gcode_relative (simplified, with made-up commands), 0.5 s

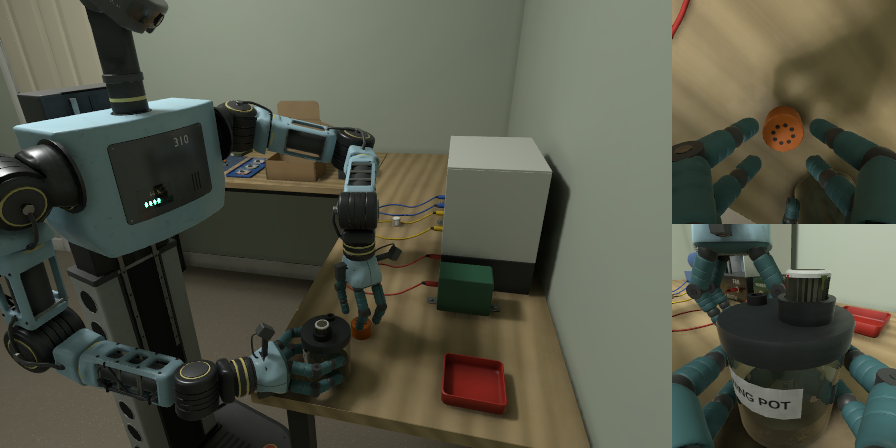R 438 9 840, 51 85 -13, 86 -51 1, 75, tips 19 -45 131, 19 47 131, -19 47 131, -19 -45 132. L 447 130 852, 0 0 -100, 85 -53 1, 41, tips 18 28 131, 19 -28 131, -19 -28 131, -19 28 131. Base. Camera 774 -462 1364, -49 77 -42, 85 52 -4

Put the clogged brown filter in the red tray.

T1 G91 G1 X0.0 Y0.3 Z0.0 A0.0 B0.0 C0.0 S60.8
T2 G91 G1 X-7.1 Y-79.2 Z74.9 A0.2 B0.1 C-6.8 S40.8
